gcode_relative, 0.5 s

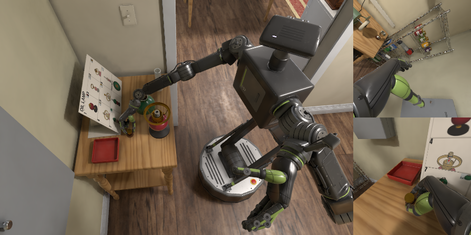R 671 -206 34, 5 66 -75, 100 -8 -1, 14, tips 15 25 124, 15 65 126, 7 43 74, -10 41 66, -21 39 60. L 439 442 679, 99 -13 3, -13 -92 38, 96, tips 15 12 123, 21 -106 124, 4 -106 125, -13 -107 122, -28 -104 102. Base. Camera 611 519 1195, -17 -52 -84, -95 33 -2

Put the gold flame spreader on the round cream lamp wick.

T1 G91 G1 X0.0 Y0.0 Z0.0 A0.0 B0.0 C0.0 S0.0
T1 M100 (thumb) 0.6 8.6 -2.2
T1 M100 (index) 1.8 -10.6 -3.0
T1 M100 (middle) 0.5 0.0 -2.3
T1 M100 (ring) 0.1 -0.1 -1.9
T1 M100 (little) 0.5 0.6 -2.5
